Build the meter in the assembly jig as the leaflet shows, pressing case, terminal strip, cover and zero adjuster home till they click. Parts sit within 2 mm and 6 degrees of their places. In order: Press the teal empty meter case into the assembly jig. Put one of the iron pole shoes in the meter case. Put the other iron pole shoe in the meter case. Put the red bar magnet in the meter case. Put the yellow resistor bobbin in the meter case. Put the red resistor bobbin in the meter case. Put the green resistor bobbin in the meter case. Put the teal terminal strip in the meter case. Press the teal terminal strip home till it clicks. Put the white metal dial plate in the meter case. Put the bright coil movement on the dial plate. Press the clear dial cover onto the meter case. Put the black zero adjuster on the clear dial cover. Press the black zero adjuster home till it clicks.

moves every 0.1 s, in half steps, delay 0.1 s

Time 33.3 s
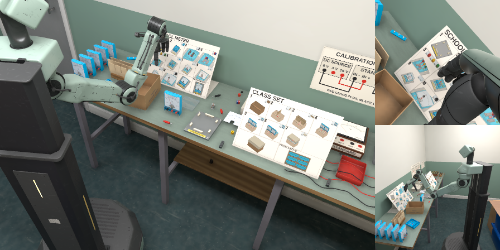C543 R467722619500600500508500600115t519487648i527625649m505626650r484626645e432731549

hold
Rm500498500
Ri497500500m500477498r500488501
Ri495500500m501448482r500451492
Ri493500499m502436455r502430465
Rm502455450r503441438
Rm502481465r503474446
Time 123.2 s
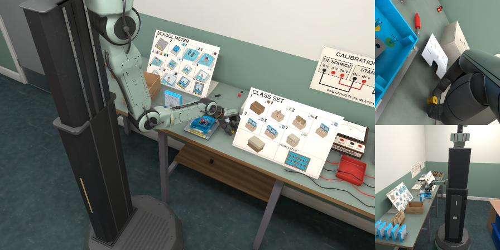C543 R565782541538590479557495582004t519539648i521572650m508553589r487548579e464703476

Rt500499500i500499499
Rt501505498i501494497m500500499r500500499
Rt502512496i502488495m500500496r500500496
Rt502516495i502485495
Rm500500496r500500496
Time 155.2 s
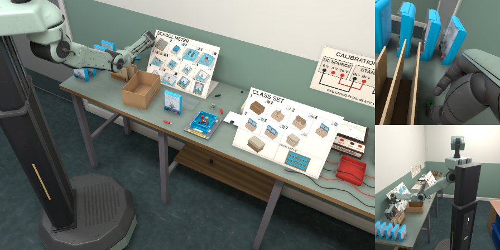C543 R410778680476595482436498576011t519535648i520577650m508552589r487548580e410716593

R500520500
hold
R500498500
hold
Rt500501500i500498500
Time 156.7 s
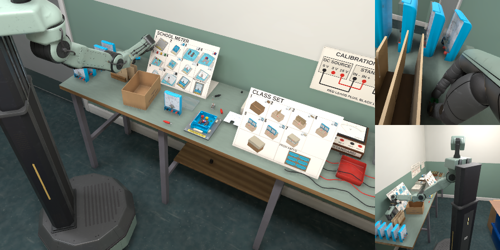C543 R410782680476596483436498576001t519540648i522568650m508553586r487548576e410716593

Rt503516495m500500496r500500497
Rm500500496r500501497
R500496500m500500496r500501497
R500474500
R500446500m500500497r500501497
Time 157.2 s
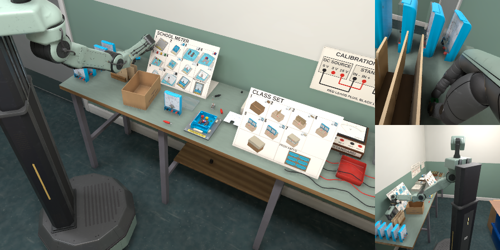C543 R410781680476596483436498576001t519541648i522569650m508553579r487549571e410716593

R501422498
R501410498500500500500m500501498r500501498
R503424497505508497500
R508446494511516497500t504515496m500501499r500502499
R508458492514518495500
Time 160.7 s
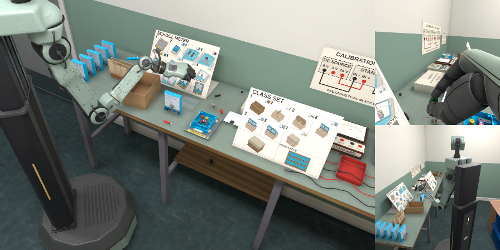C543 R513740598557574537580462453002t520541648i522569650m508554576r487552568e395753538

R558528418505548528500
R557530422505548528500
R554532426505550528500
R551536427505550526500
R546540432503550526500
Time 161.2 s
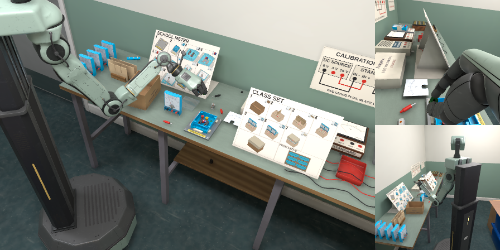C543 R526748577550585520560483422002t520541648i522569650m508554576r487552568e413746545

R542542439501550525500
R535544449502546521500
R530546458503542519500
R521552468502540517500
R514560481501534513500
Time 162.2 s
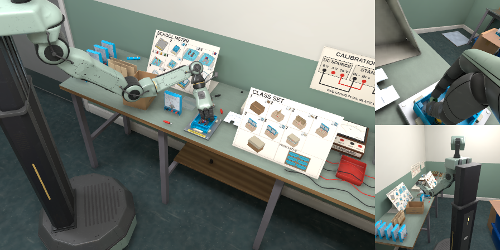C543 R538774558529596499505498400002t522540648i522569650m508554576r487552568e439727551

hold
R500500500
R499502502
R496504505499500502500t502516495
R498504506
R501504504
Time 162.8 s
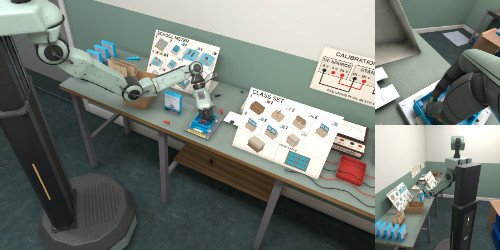C543 R538775558529596499505498400002t522540648i522569650m508554576r487552568e439727552

R499504502
R498502501
hold
R498502499
R499502498
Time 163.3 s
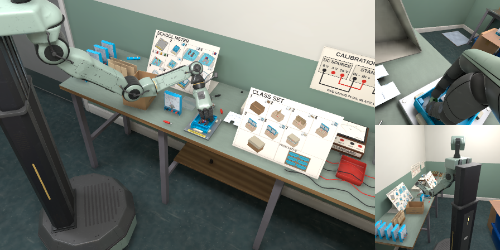C543 R538775559529596499505498400002t522540648i522569650m508554576r487552568e439727552

R501502496
R502502499
hold
R501502502
R499504502t501516495
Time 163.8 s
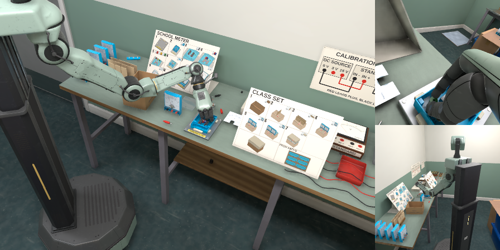C543 R538776559528596499505498400002t522540648i522569650m508554576r487552568e439727552

hold
hold
hold
R500502500t502508498i501493498
Rt501500500i500499500
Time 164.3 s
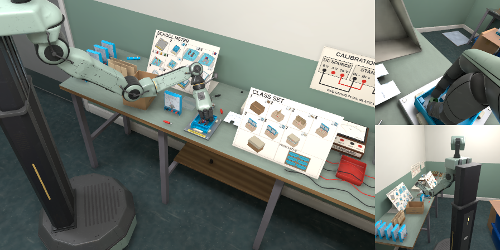C543 R538776559529596499505498400002t520541648i522569650m508554576r487552568e439727552

Rt500499500i500501500
R500498500
R498496499t500499500
Ri500501500
R500498500t500496500i499503500
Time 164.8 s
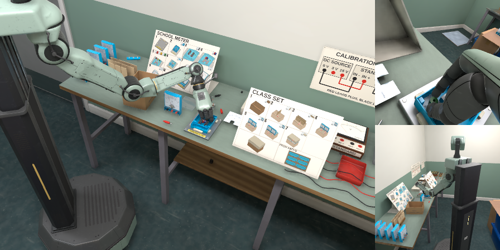C543 R538776559529596499505498400005t520539649i522571650m508554576r487552568e439727552

R500494500i499504499
R500478500t500497500m500500501r500500501
R497464503i500501500
R491462510i500501501m500500502r500499502
R486470513t500501500m500499506r500498505
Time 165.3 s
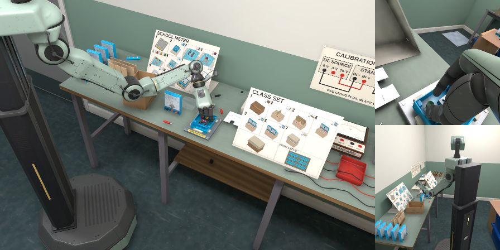C543 R537772559529596499505498400010t520535648i521575650m508554577r487552568e439727552

R490482508m500500505r500497508
Ri499501500m500499507r500498508
Rm500501504
Rm500500503r500499503
Rm500500502
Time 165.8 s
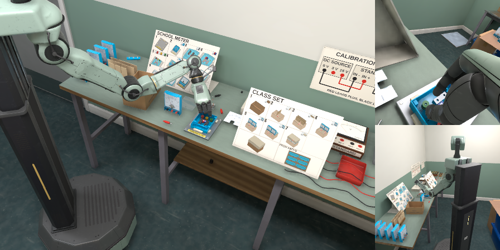C543 R535768561529596499505498400009t520536649i521576650m508553585r487549578e438728553

Rt499495501i499507501r500500501
Rt499480503i499523502m500500502
Rt500467502i499538500m500500502
Rt500459498i500538497
Rt500470496i500525496m500499502
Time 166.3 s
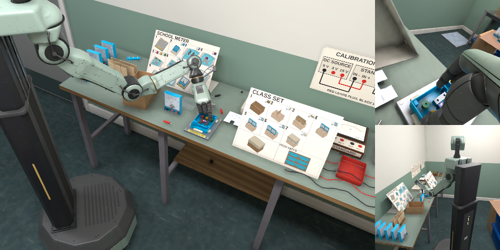C543 R535768561529596499505498400051t519511651i519608652m508553588r487549579e438727553

hold
hold
hold
hold
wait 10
R495476503499492496500t500508501i500496501
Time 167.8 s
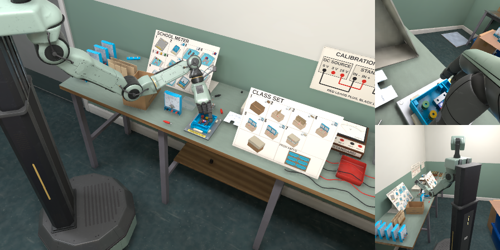C543 R535768561529596499505498400081t519488647i519624649m508552590r487549579e438727553

R490450508499484489500t500511501i500493501
R481442516498476485500t500513501i500491501
R473444524495470480500t500511500i500493499
R464446532494466476500t500511500
R453448541493462473500t500509499i500499498
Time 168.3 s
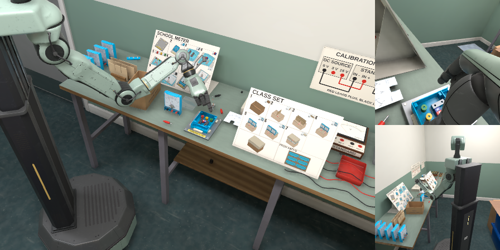C543 R531754565541591504525493403058t519504649i520609652m508552590r487549579e429735551

R443452551493460471500t500510493i500497499
R434458559492460469500t502511485i500493500
R431466564490458468500t502509484i500490495
R430472568490458468500t501505488i500490489
R427476569491460471500t501505494i501490485
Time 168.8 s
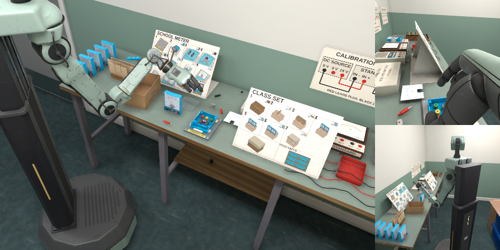C543 R515741581561578517555474421036t521521633i520599647m508552590r487549579e406748546

R427482571491462473500t501505497i502491486
R428486574489464472500t500502499i500498497
R427488576488464474500t500504499i499500504m500500499r500500499
R427490576488464476500t500498499i501499497m500501500r500500501
R429494576487466478500t500501499i501497494r500500501
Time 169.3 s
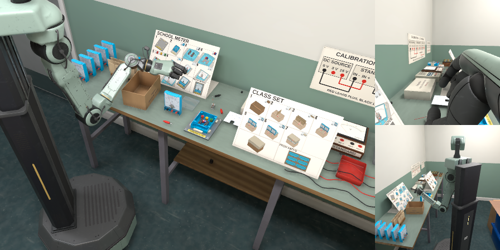C543 R495736602570564532569451447026t522526629i521591637m508552589r487549579e387755536

R431496577485468479500
R431500579484468481500t500500501i500501500
R432502581484468481500t500504500i500496499m500499498r500500498
R434502581482468483500t500500501i500497500m500499500r500500499
R434504581479468486500t500503499i500497499m500500499
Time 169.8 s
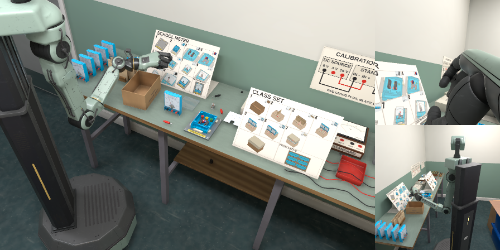C543 R476735624570556543569432477023t522527629i522587630m508553589r487549579e380756530

R434506581478468488500t500499500i500500501m500500501r500500501
R436506582478468488500
R437508584478470490500
R439512585475470491500
R441512586473470493500i500500499
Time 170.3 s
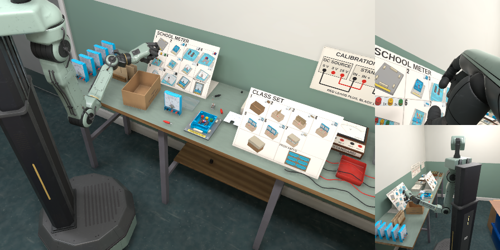C543 R458736647564559549562423512023t522527629i522586631m508552589r487549580e379756533

R441514587471468492500
R441516587469468493500
R443520586468468495500
R445522589466468497500
R447524589463468498500
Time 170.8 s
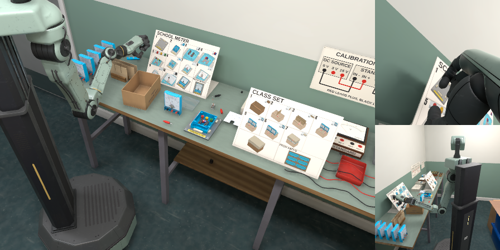C543 R442742670555569547548428551023t522527629i522586630m508552590r487549580e380754545

R445528589463466500500
R448534585460464502500
R450538584460464502500
R453542580460466502500
R457548575458466503500
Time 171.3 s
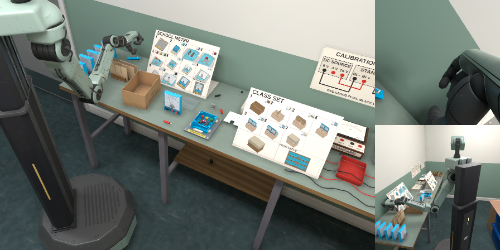C543 R427752693543584533526454585023t522527629i522586630m508552590r487549580e383746565

R463552567460466503500
R471554552464470505500
R479556540467472506500
R484556529474476505500
R491554516481482503500
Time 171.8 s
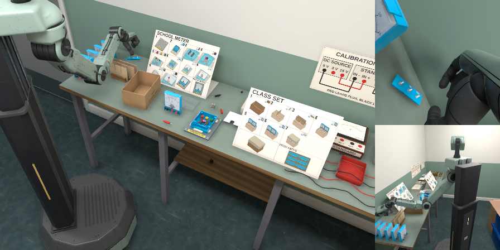C543 R419767708535593511500488599023t522527629i522586630m508552590r487549580e387731586

R496536507489490503500
R498514501
hold
R501500498500500500500
R500500500
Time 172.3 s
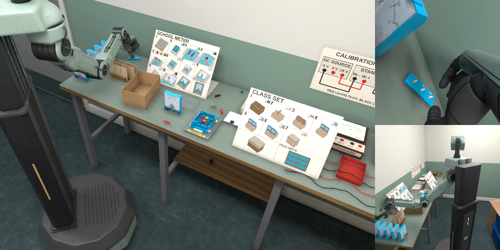C543 R418774709533594506494495600023t522527629i522586630m508552590r487549580e389727591

R499512512
R498524524
R495536528
R491544526
R493542517
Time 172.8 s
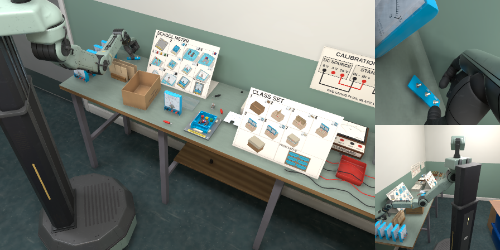C543 R417780714533594506494496600023t522527629i522586630m508552590r487549580e389722595

R498532506
R500518500
hold
R501500498
hold
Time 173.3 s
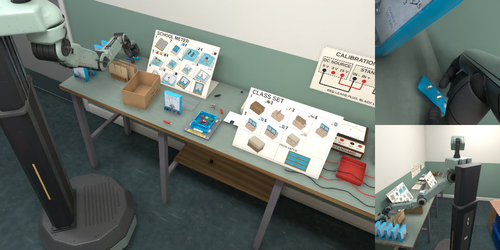C543 R416786715533594506494496600023t522527629i522586630m508552590r487549580e389719598

Rt500501500i500499500
R500500500t500504500i500496500
Rt500508500i501493500
Rt500510500i501490500
Rt500499500i500499500
Rt500500499i500499499m500500498r500500498
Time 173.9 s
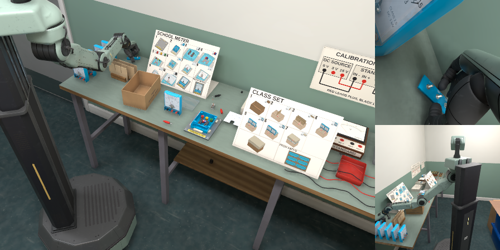C543 R416786715533594506494496600012t522534629i523579630m508552590r487549580e389719598

Ri500499499m500499496r500500496
Rt501503499i501497499
Rt501499501i500501501m500500502r500500502
Rt500502501i500498501
Rt500504501i500501501
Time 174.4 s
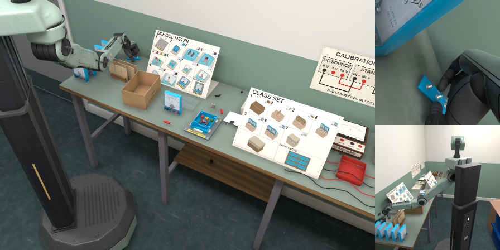C543 R416786715533594506494496600011t522534628i524577629m508551587r487549577e389719598

Ri500501500
Rt500500499i500499500
Rt500498500i500498500
Ri500499500
Rt500499500
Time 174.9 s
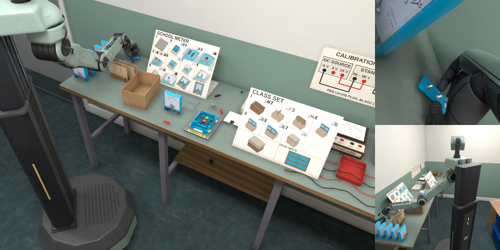C543 R416786715533594506494496600011t522535629i523577631m508552589r487549580e389719598

Rt500499500i500501500
Rt500498500i500502500
Rt500497500i499503500
Rt500493502i499507500
Rt500494501
Rt500496500
Rt500498499i500502500
Rt500499499
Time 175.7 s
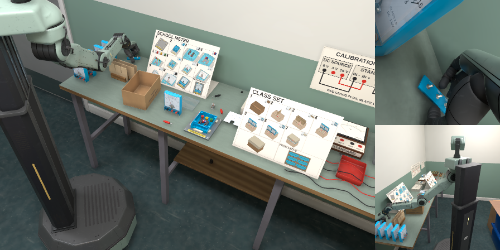C543 R416786715533594506494496600023t522527629i522586631m508552589r487549580e389719598

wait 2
R500482500
R501466498
R506458487
R511458476
R508462471
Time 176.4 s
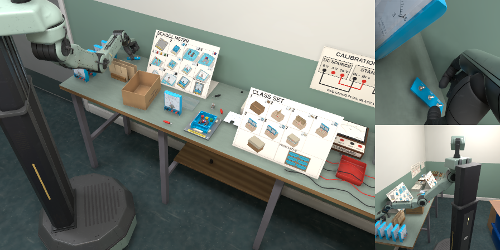C543 R417780714533594506494495600023t522527629i522586631m508552589r487549580e389722596

R502472471
R500486484
hold
hold
hold
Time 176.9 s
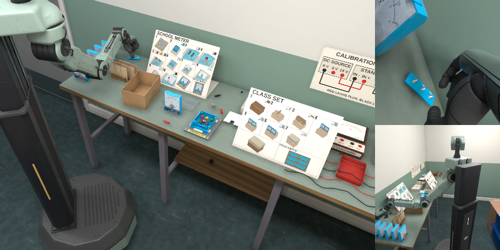C543 R418774709533594507494495600023t522527629i522586631m508552589r487549580e389727591

hold
R498498499
hold
hold
hold
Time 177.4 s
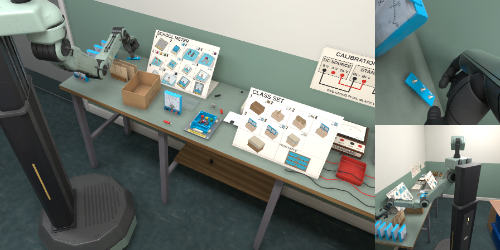C543 R418774709533594506494496600023t522527629i522586631m508552589r487549580e388726591

R498512514
R499528527
R494540529500498500500
R491546525
R494540513
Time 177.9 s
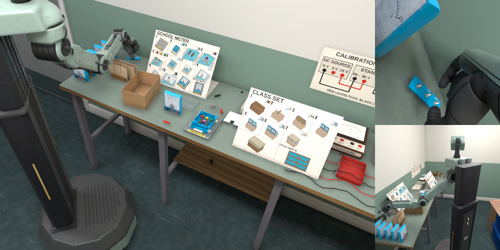C543 R417781714533594506493496600023t522527629i522586631m508552589r487549580e389722596

R497528503
R501516498
hold
R500502500
hold
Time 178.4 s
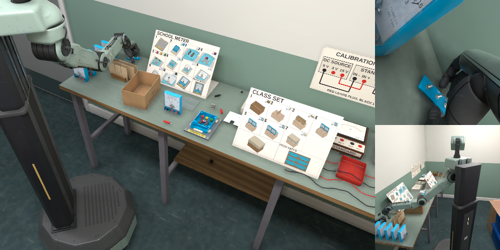C543 R416786715533594506493496600023t522527629i522586631m508552589r487549580e389719598

Rt500502500i500498500
Rt500505500i500494500
Rt500509500i501491500
Rt500510500
Rt500508500i501495500
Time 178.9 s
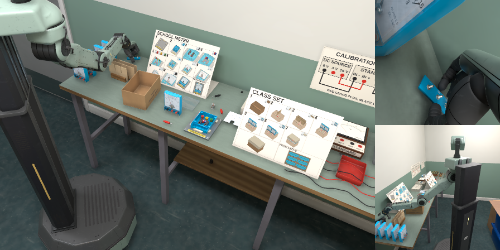C543 R416786715533594506493496600013t522533629i523579631m508552589r487549580e389719598

Rt500498500i500499500
Rt500495498i500497498m500500499r500500499
Ri501496498m500500496r500500496
Rt501501499i501495499
Rt501503500i501496499m500500496r500500496
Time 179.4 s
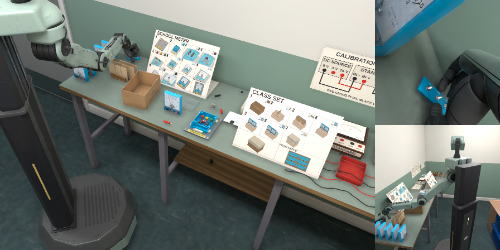C543 R416786715533594506493496600013t522532628i524575629m508552587r487549577e389719598

Rm500500496r500500497
Ri500496498m500500496r500500497
Rt500503499i501495498m500500496r500501497
R500496500i501494498m500500497r500501497
R501476498502500499500t500504498m500501497r500501497
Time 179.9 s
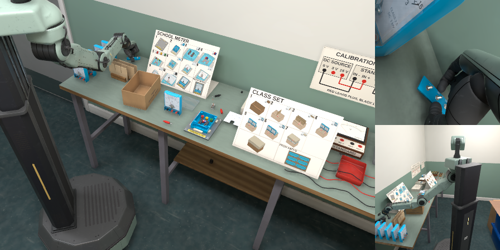C543 R416786715533594506493496600011t523534629i524575630m508552581r487549572e389719598

R502454494507500498500
R504448486514502495500m500501497r500501498
R507450481521502493500
R508454477522502494500i501493497m500501498r500501498
R510454472523502492500
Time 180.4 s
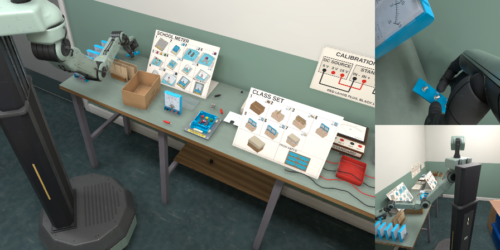C543 R417774712537591518493483598011t523534629i524575631m508554577r487551569e387728590

R515454459527504487500
R521454448529504485500
R524452434529506483500
R529452423531508479500
R533458416527508478500
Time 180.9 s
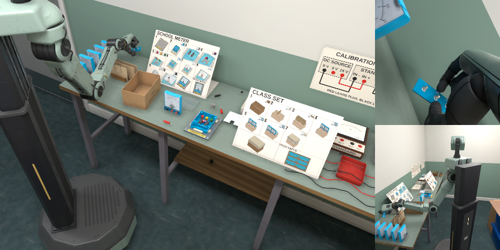C543 R423760699549578539493459591011t523534629i524575631m508554576r487551568e384744569

R537464411520508479500
R539468411516510479500
R541472412511510482500
R543474410506512485500
R543476410504512486500
